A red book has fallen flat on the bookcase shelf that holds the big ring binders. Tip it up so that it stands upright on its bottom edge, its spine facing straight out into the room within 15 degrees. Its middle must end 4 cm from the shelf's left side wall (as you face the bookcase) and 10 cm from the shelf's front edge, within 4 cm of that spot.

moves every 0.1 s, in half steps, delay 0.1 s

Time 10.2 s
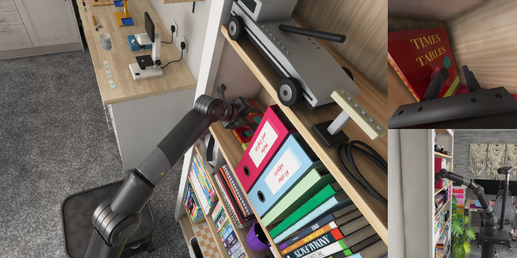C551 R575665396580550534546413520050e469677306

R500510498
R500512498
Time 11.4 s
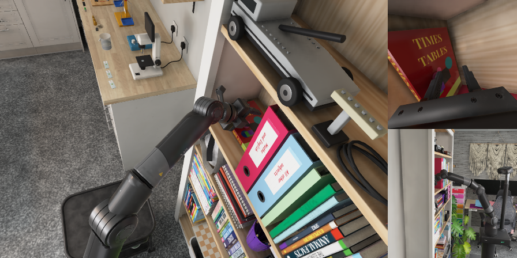C551 R574666396580549534545413520049e468676305

R453508483
R446508480
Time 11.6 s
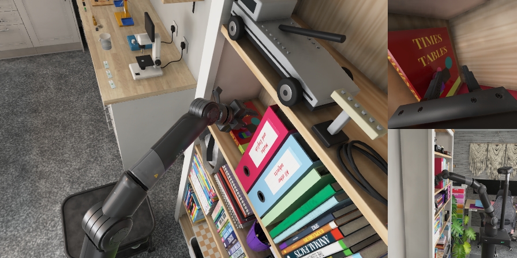C551 R570666393580549534545413520049e462673301

R440508479
R440508477499502504500
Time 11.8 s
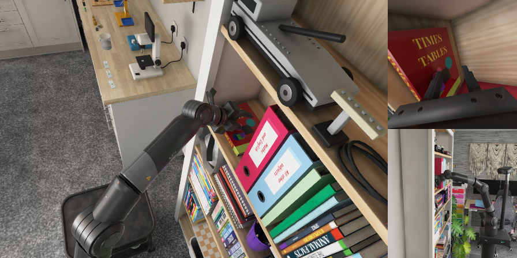C551 R564666391581548534544412519049e458670296

R438508477
R440508479
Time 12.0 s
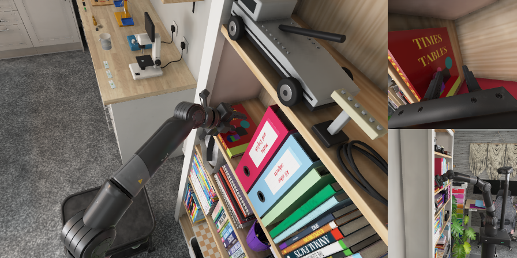C551 R558666389581549534545413519049e454667292

R446508480
R453506483
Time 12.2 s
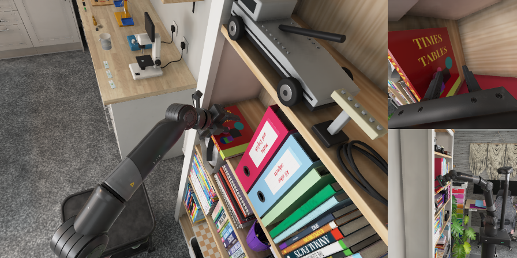C551 R553666386581549534545413519049e451666287

R446494480
R436484477500500500500
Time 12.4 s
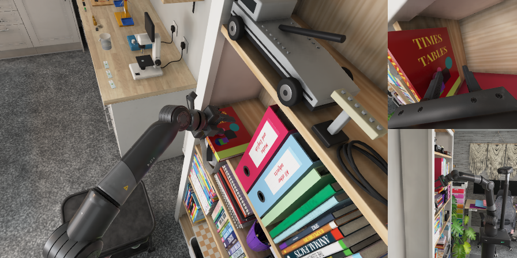C551 R548665385580549533545413519050e449664283

R421486469503502493500
R418496466506502487500
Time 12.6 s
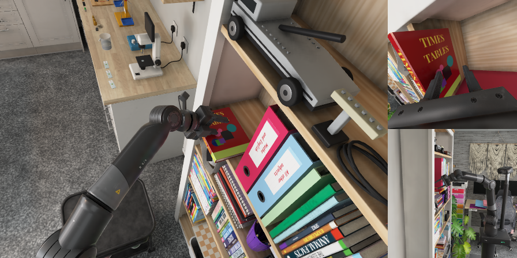C551 R540664382582547533543412518050e447663277

R444502476506500489500
R478500491503500493500
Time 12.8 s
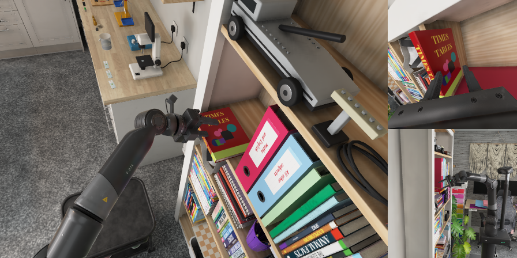C551 R533664379584542535539409516050e445662269

hold
R500500500
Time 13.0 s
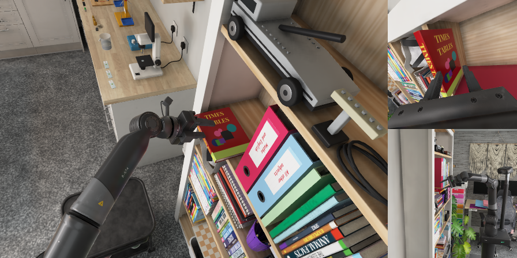C551 R533664379584541535538409516050e445661268

hold
R498504498
R487520494504502489500
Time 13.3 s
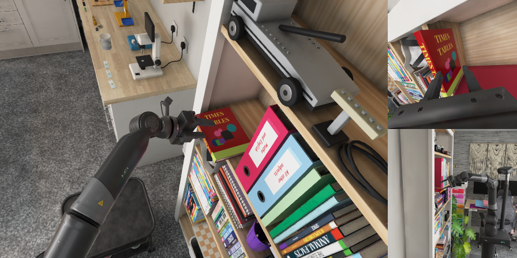C551 R533664379584541534538409516050e445661268

R474538488511502476500
R474550488513500468500
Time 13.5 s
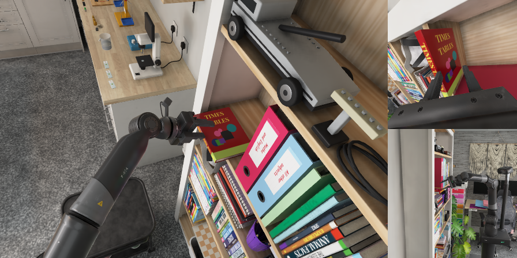C551 R531667378586537534534407514050e444661264

R485550492513500468500
R502538500512500470500
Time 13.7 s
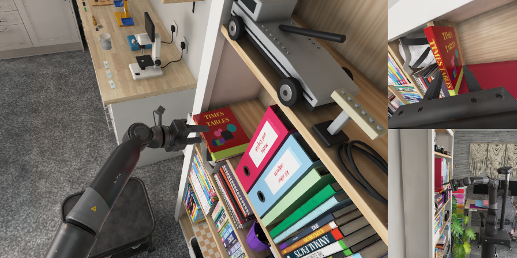C551 R529672377590524536522403509050e444661260

R515522506512500470500
R532508513510500474500
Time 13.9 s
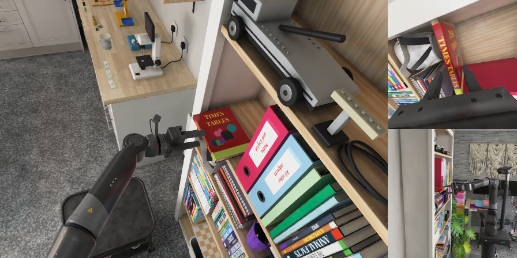C551 R529675377592513537512401505050e444661260

R545502520508500483460
R545498518505500491460
